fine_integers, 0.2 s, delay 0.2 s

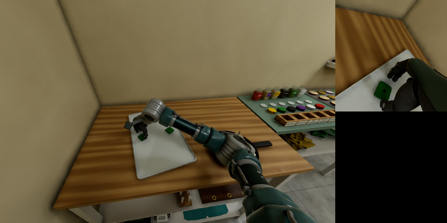R 599 -4 893, -1 0 -100, 88 47 -1, 48, tips 15 15 125, 23 78 125, 6 78 125, -10 40 66, -21 39 59. Base. Head -14 37. Camera 138 -24 1373, 77 -19 -61, -25 -97 0
59915,-354,89346,-16141,-26904,126,4769,1481,1535,12455,2335,7796,12513,634,7812,12502,-965,3980,6580,-2111,3853,5894,0,0,0,-2481,6510

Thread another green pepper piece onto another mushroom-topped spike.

59807,-276,87621,-16137,-26915,131,4817,1497,1485,12452,2332,7801,12511,631,7782,12496,-966,3972,6543,-2074,3861,5875,-3,-4,1,-2472,6508
